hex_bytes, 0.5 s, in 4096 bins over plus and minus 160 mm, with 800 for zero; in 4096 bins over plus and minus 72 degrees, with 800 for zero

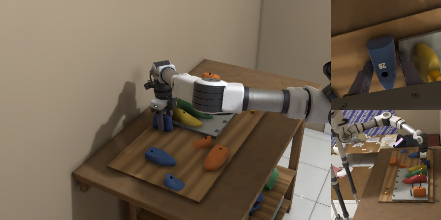R -36 889 1307, 0 100 0, 54 0 84, 49. Base. Camera 928, -2 54 84, 100 4 0

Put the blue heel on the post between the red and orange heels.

800800800800800800C41800800800
